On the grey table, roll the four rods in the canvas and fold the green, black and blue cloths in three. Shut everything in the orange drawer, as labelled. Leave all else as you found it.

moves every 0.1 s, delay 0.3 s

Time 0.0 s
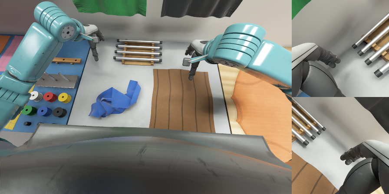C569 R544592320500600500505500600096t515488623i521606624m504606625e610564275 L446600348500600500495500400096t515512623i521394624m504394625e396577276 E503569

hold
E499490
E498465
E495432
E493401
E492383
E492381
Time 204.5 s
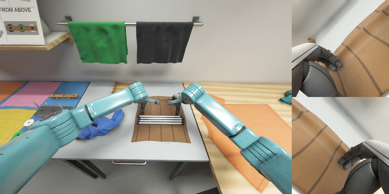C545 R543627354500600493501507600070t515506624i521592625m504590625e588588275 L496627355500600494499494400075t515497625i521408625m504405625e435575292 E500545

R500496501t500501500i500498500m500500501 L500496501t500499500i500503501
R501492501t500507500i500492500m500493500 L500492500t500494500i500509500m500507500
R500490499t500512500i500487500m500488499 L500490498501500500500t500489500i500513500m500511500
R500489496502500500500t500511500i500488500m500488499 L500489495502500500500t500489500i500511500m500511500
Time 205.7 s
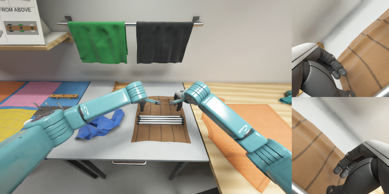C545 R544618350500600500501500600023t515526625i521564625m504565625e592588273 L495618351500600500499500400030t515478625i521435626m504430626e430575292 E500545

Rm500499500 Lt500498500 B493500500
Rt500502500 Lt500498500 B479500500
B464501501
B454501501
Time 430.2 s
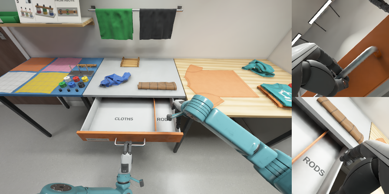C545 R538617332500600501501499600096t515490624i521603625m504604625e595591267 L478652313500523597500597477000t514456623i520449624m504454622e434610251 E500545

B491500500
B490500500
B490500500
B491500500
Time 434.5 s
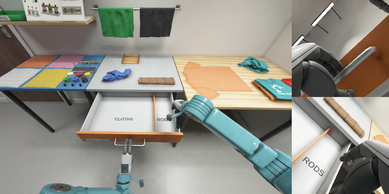C545 R538617332500600501501499600096t515490624i521603625m504604625e595591267 L478652312500523597500597477034t515478624i521428626m504429625e434610250 E500545

R494499509 L499497487498500500500e488502491
R493499511 L498497485498500500500e487502489
R493498511 L498497486498500500500t500498500i500504499m500502500
R493498512 L496494488497501500500t500496500i500506499m500505500
R492499513499500500500 L492490490496501500500t500496500i500506500e475497494
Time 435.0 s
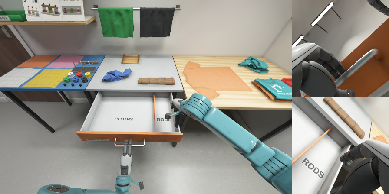C545 R537617334500600500501500600096t515490624i521603625m504604625e594591268 L478652309500525597500597475034t515478624i521429626m504429625e431610249 E500545

R491499515 L487485493492500500500t500496500m500505500e465494492
R491499516 L484480495488500500500t500497500
R491498518 L481476497487500500500t500499500i500502500m500501500
R490499519 L480474499487500500500t500490498i500508498m500503499
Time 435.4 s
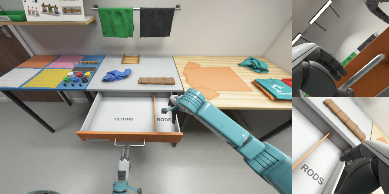C545 R534616339500600500501500600096t515490624i521603625m504604625e589590272 L476649304501530596500596470026t515475624i521434625m504433625e423610246 E500545

R490499519 L479474500487500500500t500497500i500505500m500505500
R490500519501500500500 L479475502486500500500t500497500
R490500519 L479475503486500500500t500499501
R489500520 L478475504486500499500
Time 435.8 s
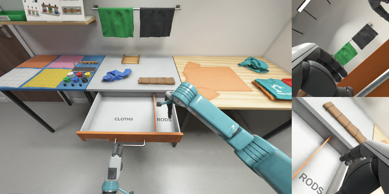C545 R530616347500600499501501600096t515490624i521603625m504604625e583588277 L468640302500548588499588452019t516471624i521438625m504436625e405603245 E500545

R489500520 L478475506486500500500t500494498i500506498m500502499
R489500520 L478475507486500500500t501484495i499512496m500506498e472468505
R489501520 L478476507486500500500t500498500i500501500m500501500
R490501519 L479478506486500500500t500495499i500502500m500501500
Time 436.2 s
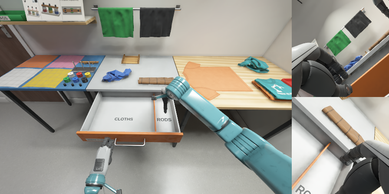C545 R525616355500600500501500600096t515490624i521603625m504604625e577586282 L459630303500566575500575434012t516467624i521440625m504440625e390592244 E500545

R494500512 L487486503491500500500t499507503i501494502m500496502
R498500504 L496495501m500497501
Li500495501
hold
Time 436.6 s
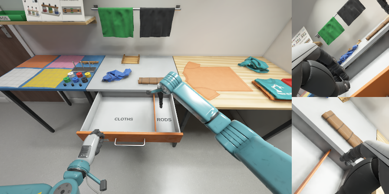C545 R521616364500600500501500600096t515490624i521603625m504604625e569582287 L449621305500580560499560420001t516460623i521445624m504443624e379578246 E500545

B501500500
B507500500
B520500500
B534500500
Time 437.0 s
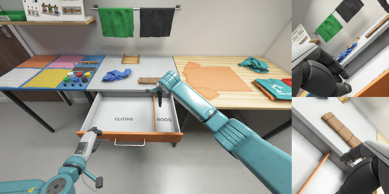C545 R520616365500600500501500600096t515490624i521603625m504604625e568582287 L448619305500582557499557418010t515465625i521441625m504440625e377576246 E500545

B545500500
B553500500
B558500500
B559500501
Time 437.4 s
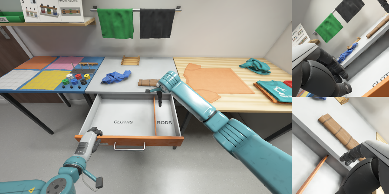C545 R520616365500600500501500600096t515490624i521603625m504604625e568582287 L448619306500582558499558418010t515465625i521441625m504440625e377577246 E500545

B556499501
B550499500
B541500500
B529500500
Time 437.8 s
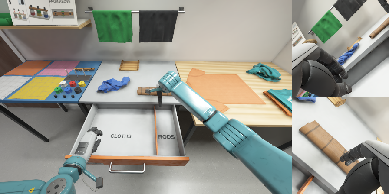C545 R520616365500600500501500600096t515490624i521603625m504604625e568582287 L448620305500582557499557418010t515465625i521441625m504440625e377576245 E500545

B516500500
hold
hold
hold
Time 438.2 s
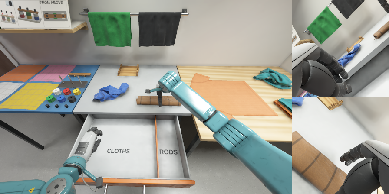C545 R520616365500600500501500600096t515490624i521603625m504604625e569582286 L448620305500582557499557418010t515465625i521441625m504440625e378576245 E500545

hold
hold
hold
R500500500t500501500i500501500m500499500
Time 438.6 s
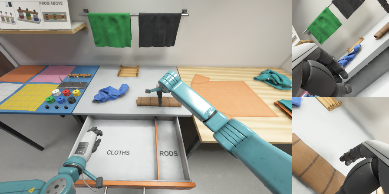C545 R520616365500600500501500600096t515490624i521603625m504604625e568582287 L448619306500582558499558418010t515465625i521441625m504440625e377576246 E500545

R500502501
R500504502
R500505502
R501505502
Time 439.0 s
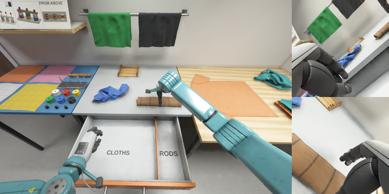C545 R520616365500600500501500600096t515490624i521603625m504604625e568582287 L448620305500582558499558418010t515465625i521441625m504440625e377576246 E500545

R501506502
R501506502
R500505502
R500505502
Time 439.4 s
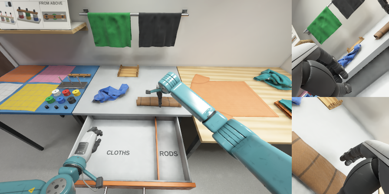C545 R520618366500600500501500600096t515491624i521603625m504603625e568582287 L448620305500582557499557418010t515465625i521441625m504440625e377576246 E500545

R500505503
R500506502
R500505501
R500506501
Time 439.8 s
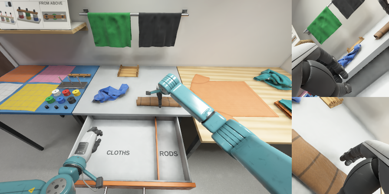C545 R521621367500600500501500600096t515491624i521603625m504603625e567582287 L448619305500582558499558418010t515465625i521441625m504440625e377576246 E500545

R500506501
R500506501
R500506500
R500506500
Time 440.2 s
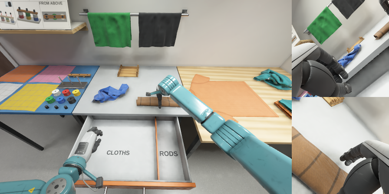C545 R521623368500600500501500600096t515491624i521603625m504603625e567583287 L448619305500582558499558418010t515465625i521441625m504440625e377576246 E500545

R500505500
R500505500
R500505500
R500504501
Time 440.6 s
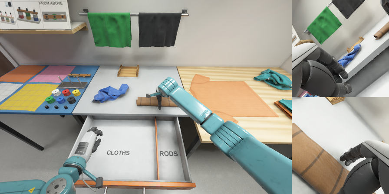C545 R521626368500600500501500600096t515491624i521603625m504603625e566583286 L448620305500582557499557418010t515465625i521441625m504440625e377576246 E500545

hold
hold
hold
hold
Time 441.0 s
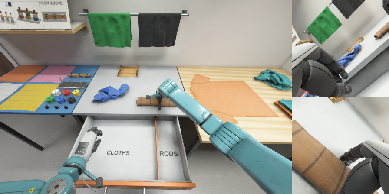C545 R520628368500600500501500600096t515491624i521603625m504603625e566584286 L448619305500582558499558418010t515465625i521441625m504440625e377576246 E500545

hold
R501500499
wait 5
R500501500t500503501i500496501m500496500
R500502500t500507502m500499500
Rt500512502i500494501m500498500
R500503499t501515502i500493502m500496501
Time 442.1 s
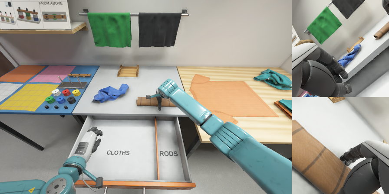C545 R521628368500600500501500600096t515491624i521603625m504603625e566584286 L448619305500582558499558418010t515465625i521441625m504440625e377576246 E500545

Rt501512501i500494501
R500502500t501510501i500495501
Rm500497500
Ri500498500m500497500
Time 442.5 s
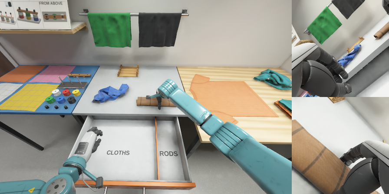C545 R521628368500600500501500600084t515500626i521597627m504602625e566584286 L448619305500582558499558418010t515465625i521441625m504440625e377576246 E500545

Rt500506500i500498500
R501502500m500498500
R501501500i500498500m500498500
Rt500505500m500498500
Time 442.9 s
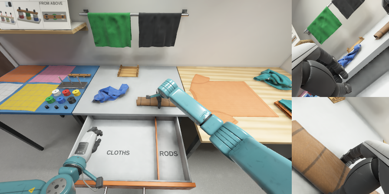C545 R521628368500600500501500600074t515506626i521592627m504598626e566584286 L448620305500582558499558418010t515465625i521441625m504440625e377577246 E500545

Ri500498500m500498500
Ri500498500m500498500
Rt500504499i500498499
R500502500i500498499
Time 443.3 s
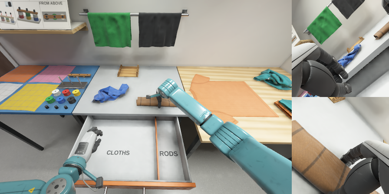C545 R521628368500600500501500600069t515509626i521590627m504596626e566584286 L448620305500582558499558418010t515465625i521441625m504440625e377576246 E500545

Rt500505499i500497499m500498499
Rt501507499i500495500m500495500
Rt501508499i500494500m500493500
Rt501509499i500492500m500493500
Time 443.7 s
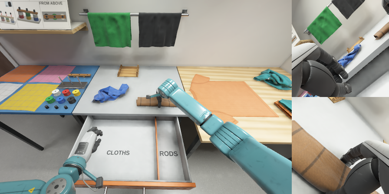C545 R521628368500600500501500600065t515511625i521588627m504594626e566584286 L448619305500582558499558418010t515465625i521441625m504440625e377576246 E500545

Rt500509498i500491499m500493499
Rt500510499i500490499
Ri500490499m500495500
Rt501512499m500495500
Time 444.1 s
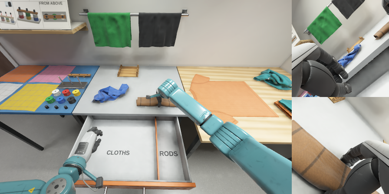C545 R521628368500600500501500600057t515515625i521587626m504588625e566584286 L448619305500582558499558418010t515465625i521441625m504440625e377576246 E500545

Ri500490500m500495500
Rt501511498i500491499m500494499
Rt500509498i500491499m500493499
Ri500491499
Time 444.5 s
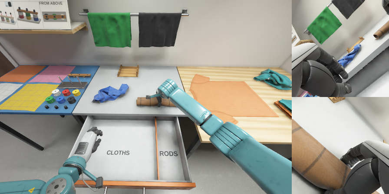C545 R521628368500600500501500600047t515519624i521580625m504583625e566584286 L448619305500582558499558418010t515465625i521441625m504440625e377576246 E500545

Rt500507499i500493499m500495500
R500501500t500507499i500494499m500495500
Ri500494499
Rt501508499i500493499m500496500
